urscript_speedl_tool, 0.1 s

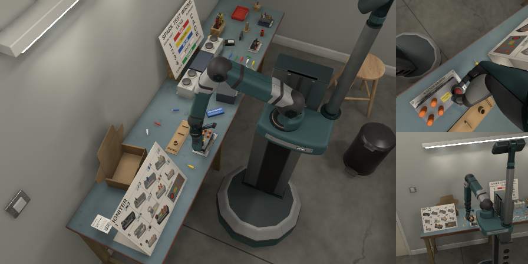R 8 1537 1003, 14 80 59, -18 60 -78, 14, tips 16 26 125, 16 66 125, 7 44 66. Base. Camera 1614, 0 82 57, 100 0 0

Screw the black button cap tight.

speedl(in_tool([-0.016, -0.004, 0.004, 0.00, 1.17, 1.52]), a=5)
rq_move(254)
set_thumb([0.000, 0.000, 0.000])
set_index([0.000, 0.000, 0.000])
set_middle([0.000, 0.000, 0.000])
set_base([0.000, 0.000, 0.00])
